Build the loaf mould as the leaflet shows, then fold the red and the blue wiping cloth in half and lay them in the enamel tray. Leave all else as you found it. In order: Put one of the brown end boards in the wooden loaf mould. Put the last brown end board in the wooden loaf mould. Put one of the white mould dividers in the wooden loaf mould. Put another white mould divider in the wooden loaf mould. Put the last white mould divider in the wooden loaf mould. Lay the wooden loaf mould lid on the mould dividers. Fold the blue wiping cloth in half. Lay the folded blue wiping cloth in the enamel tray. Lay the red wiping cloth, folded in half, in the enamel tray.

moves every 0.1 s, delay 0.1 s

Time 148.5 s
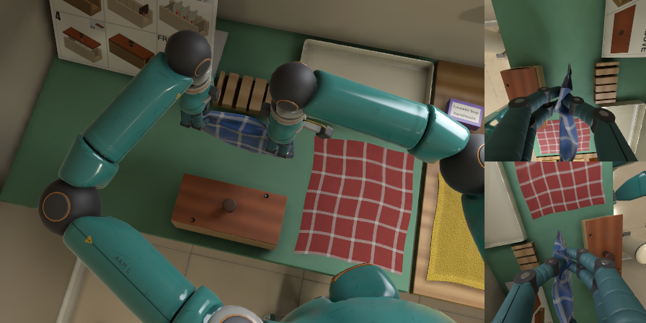C572 R520720334501600500466501406000t500493646i512507647m488507648e589672307 L481721349500600500535500594000t500503644i512489645m488492647e435680292

R531506522506498498500 L531505520507499498500
R538507527508498498500 L538506525508498498500
R542506529509498498500 L542506528509498497500
R543507530509498497500 L543506528510498497500
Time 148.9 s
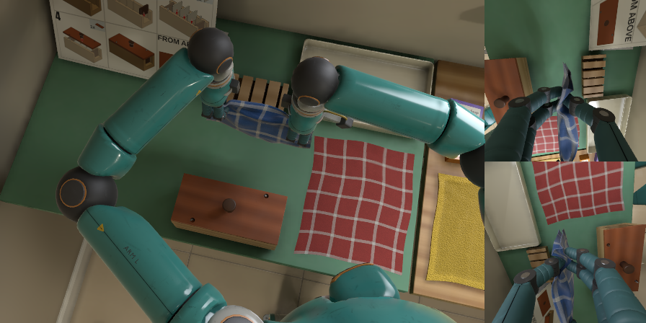C572 R532722343503600509468510406000t500493646i512507647m488507648e600673310 L493723357503600509533490594000t500503644i512489645m488492647e441683299

R543507530509498497500 L542506528510497497500
R542507530509498497500 L542507528510497497500
R542507530509498497500e533499499 L542507528510498497500
R543508530509498497500 L543507528510498497500
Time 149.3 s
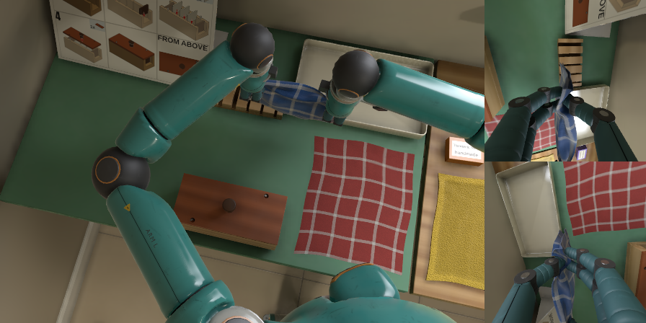C572 R551725356506597523471524407000t500493646i512507647m488507648e615675311 L511725370506597523528476593000t500503644i512489645m488492647e453687308

R543506530509498497500 L543506528510498497500
R543507530509498497500 L543507528509498497500
R542507530510498497500 L542506528509498497500
R542507530510497498500 L542506527510498497500
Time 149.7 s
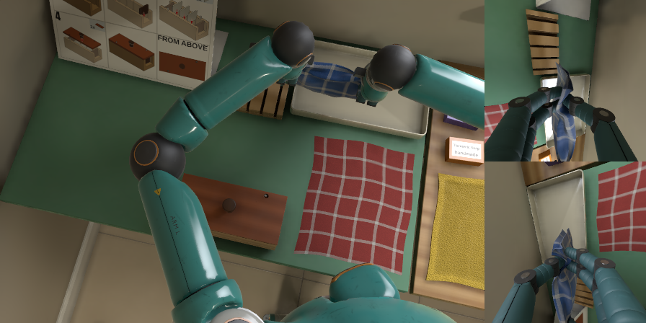C572 R570728370509593536476537410000t500493646i512507647m488507648e628676310 L530729382509593536524462589000t500503644i512489645m488492647e468690315

R543507530509497498500 L542507528510497497500
R543507531509498497500 L542508529510497497500
R540509533509498497500 L539509531510498497500
R537511535509498498500 L534511535510498497500
